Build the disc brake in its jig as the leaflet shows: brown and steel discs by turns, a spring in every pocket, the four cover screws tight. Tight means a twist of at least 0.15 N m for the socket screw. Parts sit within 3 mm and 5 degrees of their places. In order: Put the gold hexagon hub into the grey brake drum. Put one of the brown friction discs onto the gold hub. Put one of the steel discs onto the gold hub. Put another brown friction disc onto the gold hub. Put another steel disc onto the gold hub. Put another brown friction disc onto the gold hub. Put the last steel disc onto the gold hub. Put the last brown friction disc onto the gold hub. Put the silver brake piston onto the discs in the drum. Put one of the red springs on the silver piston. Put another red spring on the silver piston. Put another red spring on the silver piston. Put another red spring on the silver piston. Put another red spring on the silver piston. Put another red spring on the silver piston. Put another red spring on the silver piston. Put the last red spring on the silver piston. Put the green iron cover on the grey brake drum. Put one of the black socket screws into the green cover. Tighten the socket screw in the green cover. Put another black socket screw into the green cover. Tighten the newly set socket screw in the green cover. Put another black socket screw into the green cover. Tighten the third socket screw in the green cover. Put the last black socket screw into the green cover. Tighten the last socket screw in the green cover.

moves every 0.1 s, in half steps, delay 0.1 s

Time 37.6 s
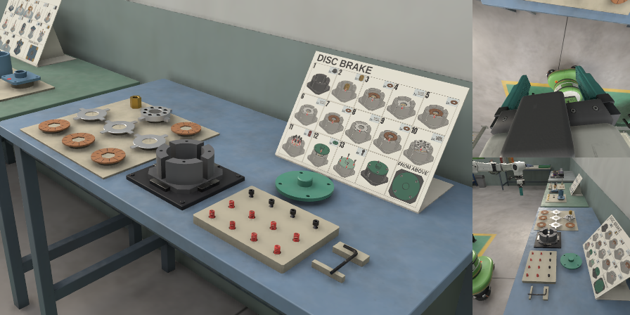C526 R351599573500600500589500454094e273547547

hold
B501500499
B504500498
B509500496
B513500493
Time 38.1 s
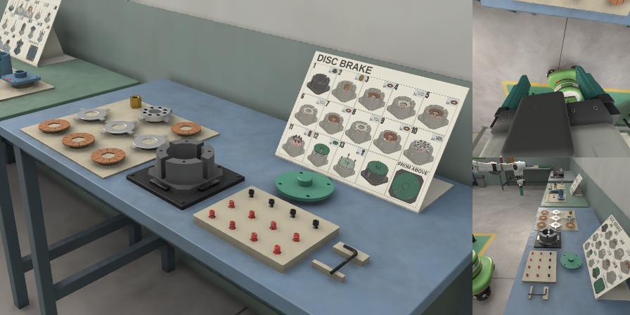C526 R353599574500600500588500453094e274547548

B516500491
B520500489
B524499487
B528499486
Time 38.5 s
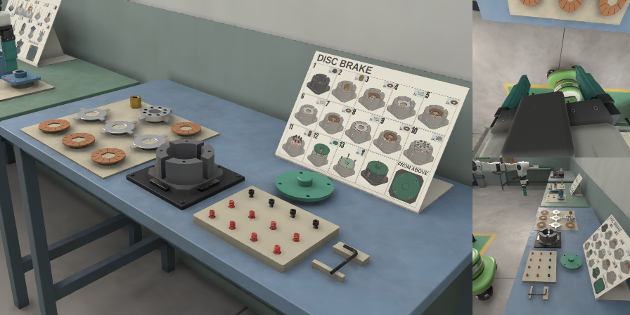C526 R362599579500600500587500451094e282547555

B531500484
B533500482
B535499481
B537499481
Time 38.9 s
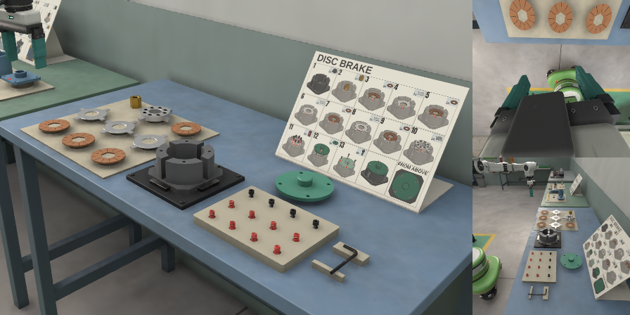C526 R378599588500600500584500446094e296547567

B538499480
B538499479
B539499479
B539499479
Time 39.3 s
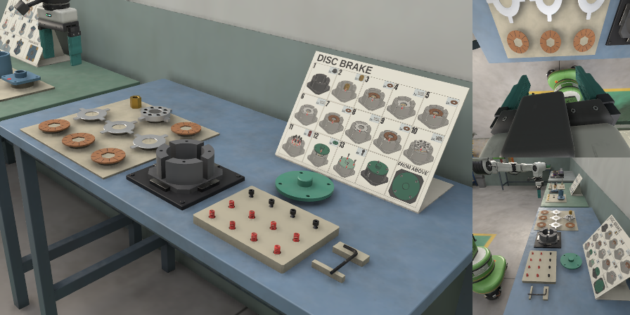C526 R398599596500600500581500441094e314547580

B538500480
B537500481
B535499481
B533499482
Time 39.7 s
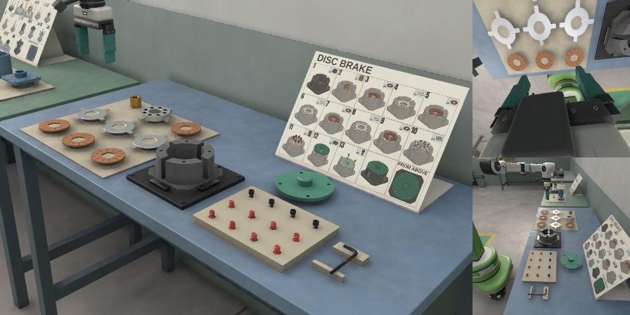C526 R418599604500600500577500436094e334547593

B531500484
B528500486
B524499487
B521499488
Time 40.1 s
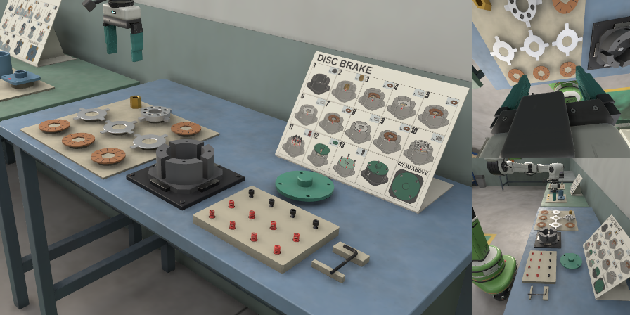C526 R434599609500600500574500433094e350547603

B517500491
B513500494
B509500495
hold
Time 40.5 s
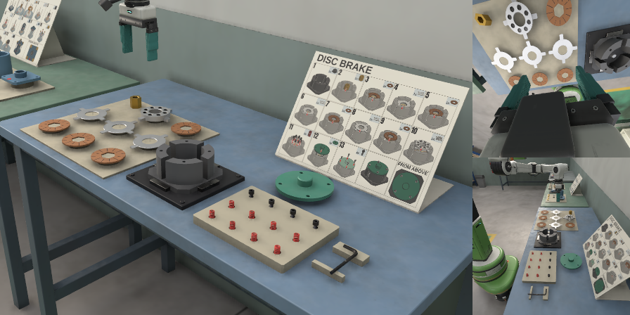C526 R443599611500600500572500431094e360547608

hold
hold
hold
R495506515500506500460
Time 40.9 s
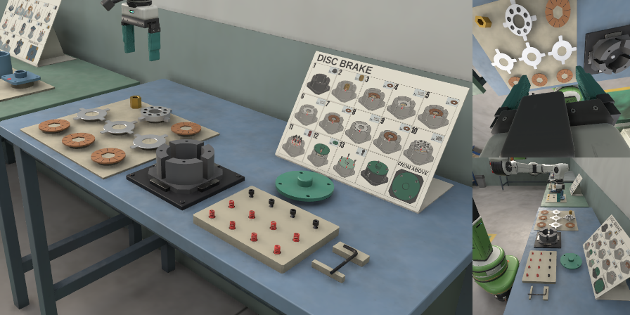C526 R443599611500600500572500430094e361547608

R490516535500514500460
R484528558500522500460
R481536576500528500461
R477540585500532500500
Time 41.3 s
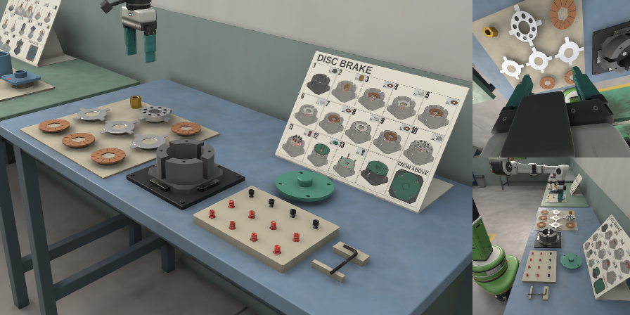C526 R441603620500600500563500422078e360548608

R476542589500534500500e500502500
R476542589502534500500
R476540589502534500500
R476542589502536500500
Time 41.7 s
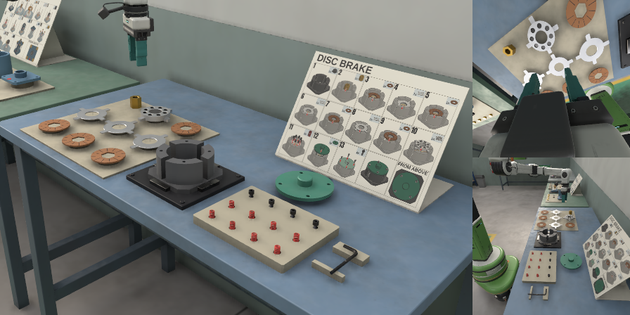C526 R436612639500600499542500409053e360549608

R476546589502534498500
R477550585500534498500
R479552584500532500500
R482560580502530500500e545516508
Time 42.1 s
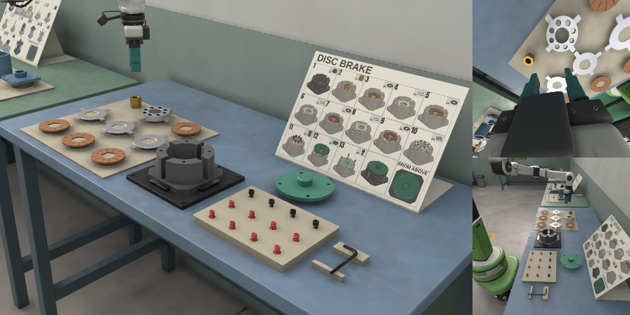C526 R431622658500600499518499402053e364553608

R483566572502528500500e552520507
R486574558502522500500e554528503
R491578541502516500500
R496562524502510498500
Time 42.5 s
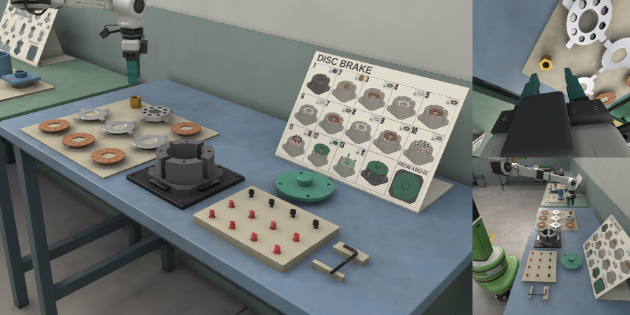C526 R427637672500600499500499400053e376558610

R501540508
R502520502
R502508500
R502504498
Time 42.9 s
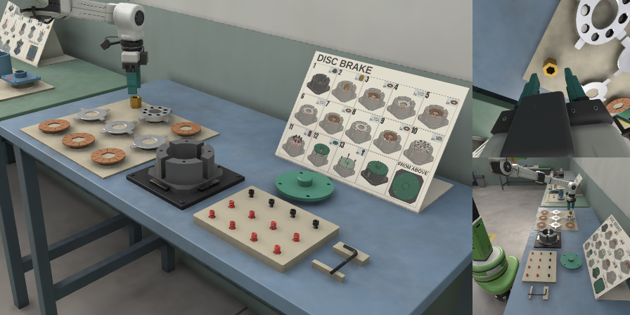C526 R426645674500600500497500400053e381563609

R500502498
hold
hold
R502510500
R502522500
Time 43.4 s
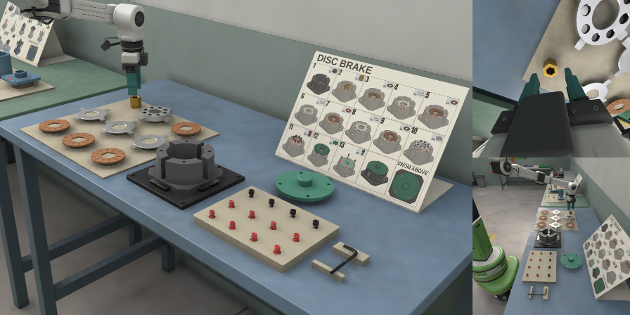C526 R427646674500600500497500400053e381563609

R502532500
R500532502
R500526500
R500518500
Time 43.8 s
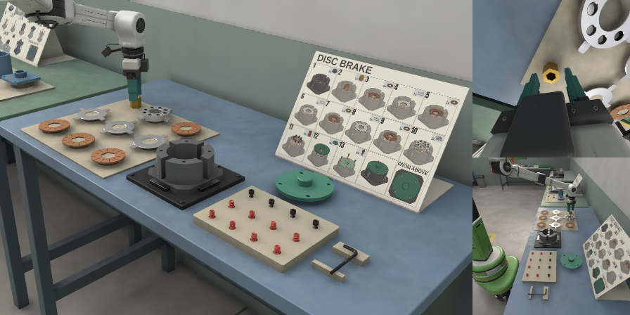C526 R427651674500600500497500400053e385566608

R500508500
R500504500
hold
hold
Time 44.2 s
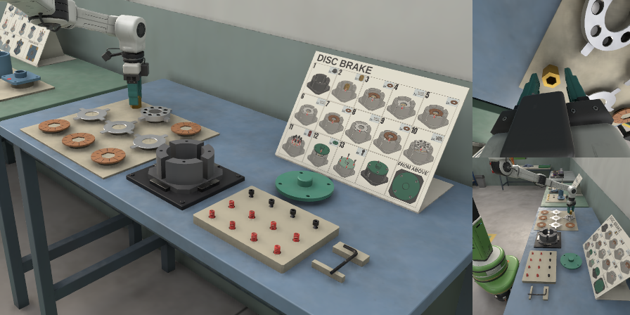C526 R427654674500600500497500400053e386567608

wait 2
R500498500500502500460
R500498500500502500460
R500498500500500500460
hold
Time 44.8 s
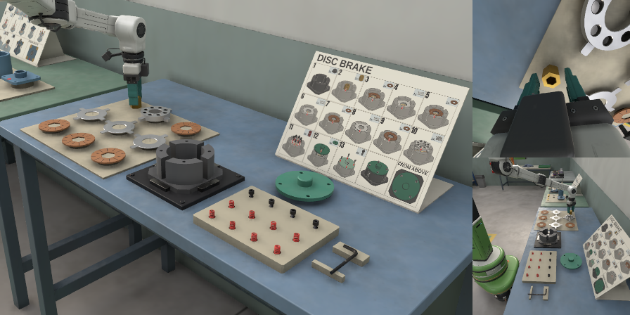C526 R427654674500600500496500400053e386567608

hold
R500500498500500500460
R500500498500500500463
hold
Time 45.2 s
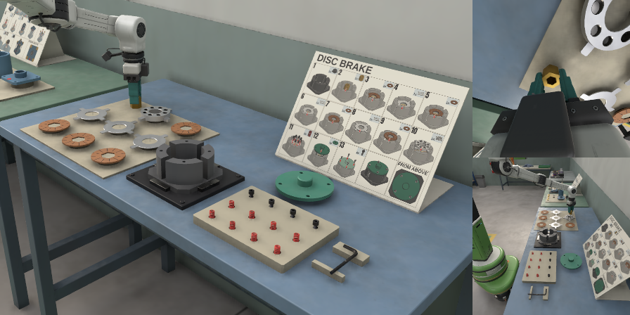C526 R427654674500600500496500400032e386567608

R500496500
R500480498
R503456496
R507428485e454462508
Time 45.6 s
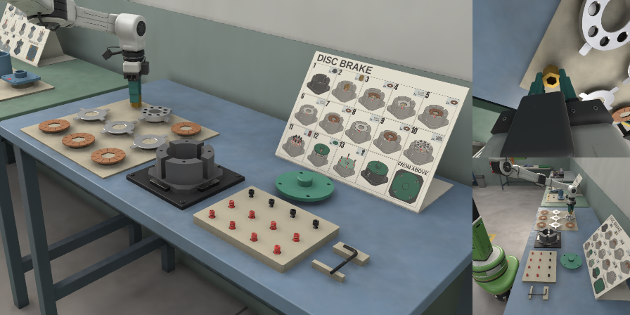C526 R427652674500600500496500400032e385567608

R512412468500502500500
R520416443
R530432424498504500500
R536452411498506500500e460480497
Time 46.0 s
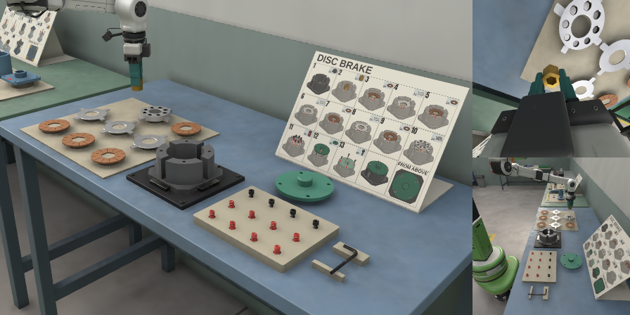C526 R431635665500600501495501400032e374559609

R539466403
R540480399498504502500
R540488399498506502500
R540494397498506500500e496504497
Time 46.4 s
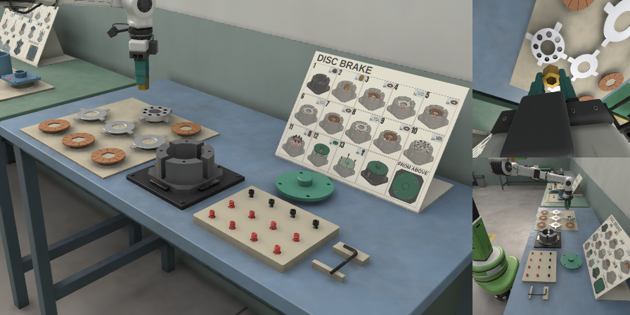C526 R439629645500600500491500400032e366556608

R540498397500504500500e500506498
R542498398500504500500e508510499
R543498396498506500500e518508503
R540498397498506500500
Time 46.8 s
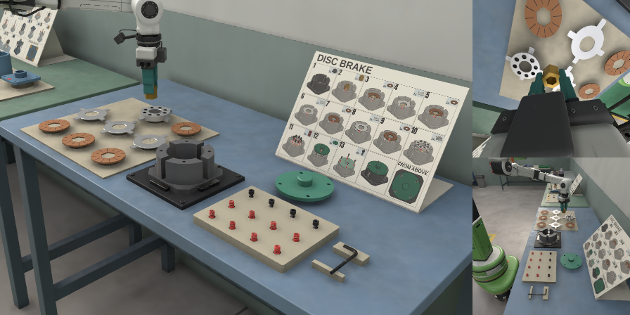C526 R447628624500600501488501401032e367558608

R540500397
R542500398500504500500
R542498398500506500500
R540498399500506500500e552514505
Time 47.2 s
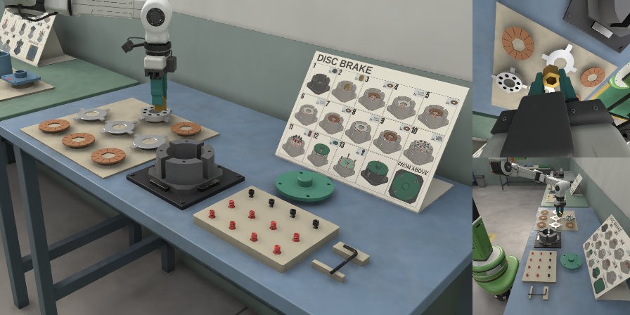C526 R456629602500600500484500401032e373561608

R540498399498506500500e558514504
R540498399e565518501
R540500399500504500500e572522496
R540502397500506500500e578522493
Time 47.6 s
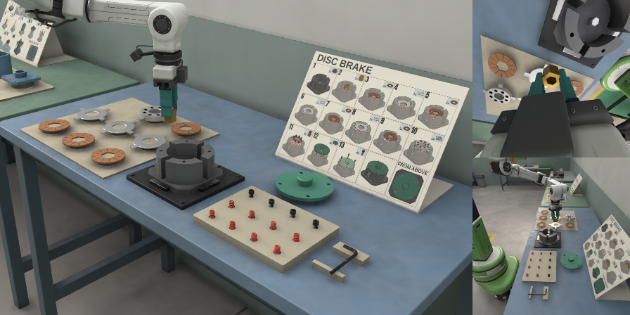C526 R465628581500600500481500402032e385564609

R540502399500506500500e583524488
R540506401498504500500e584524484
R534508409498504500500e579524479
R523514439
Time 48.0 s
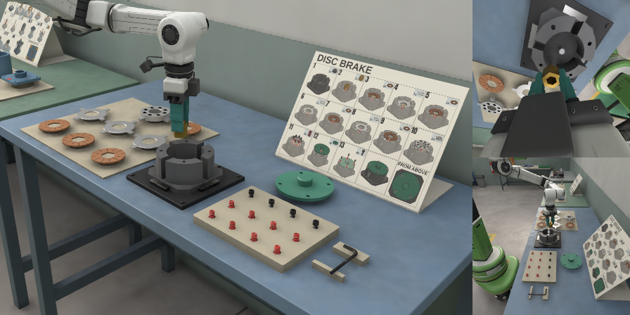C526 R473630560500600500478500403032e403569607

R511518470500502498500
R504514490
R503508494
hold
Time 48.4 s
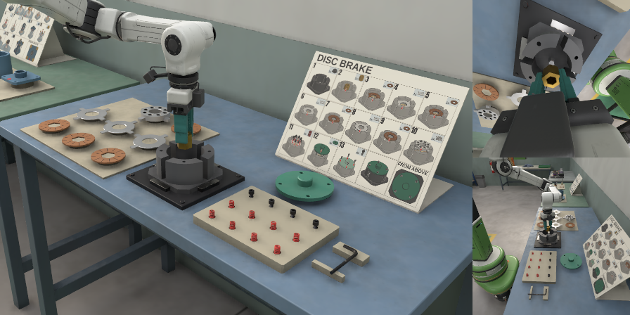C526 R475633553500600500476500403032e410573604

hold
hold
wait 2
R500518500
R500536500
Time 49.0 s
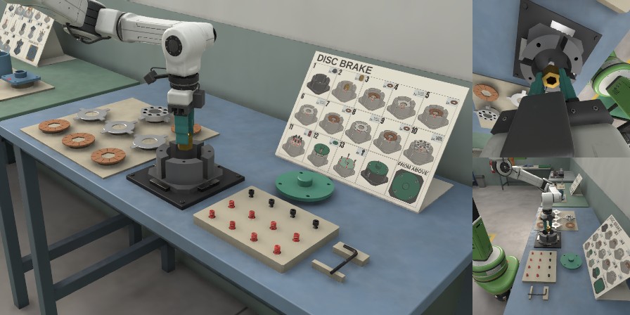C526 R476634553500600500476500403032e410573604

R500542498
R500536498
R500528500
R500522502
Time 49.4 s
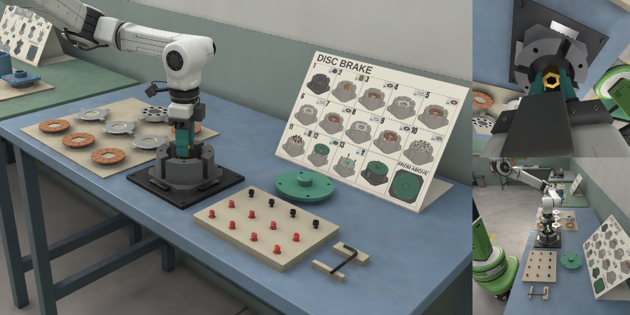C526 R476642553500600500476500403032e409577602

R500522500
R500524500
R500524500
R500520500
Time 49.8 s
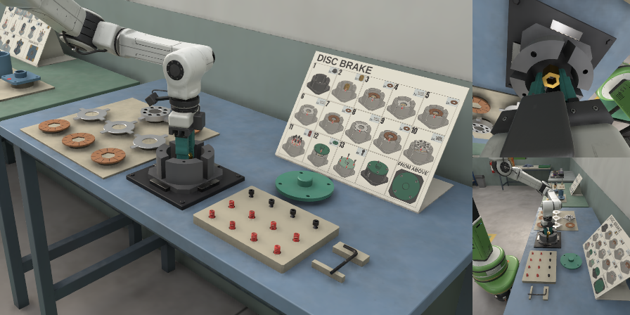C526 R476648553500600500476500403032e408580601

R500512500
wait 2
R500502500500500500514
R500502500500500500512
hold
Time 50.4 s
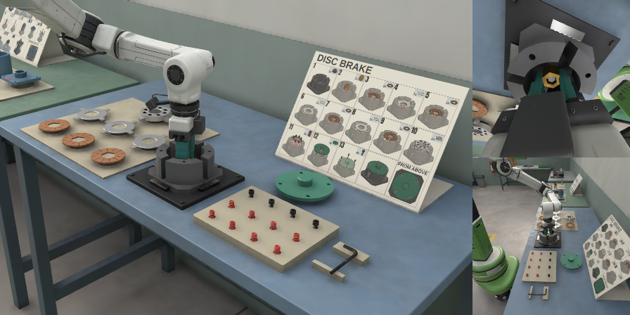C526 R476650553500600500476500403032e408581600

hold
hold
hold
R500492500
R500478500
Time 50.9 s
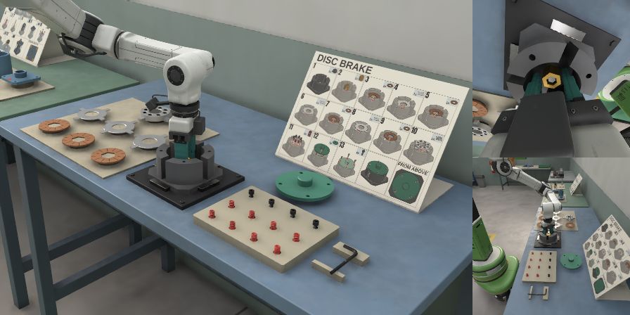C526 R476650553500600500476500403044e408581600

R500464500
R500452498e510474512
R500454500
R500466500
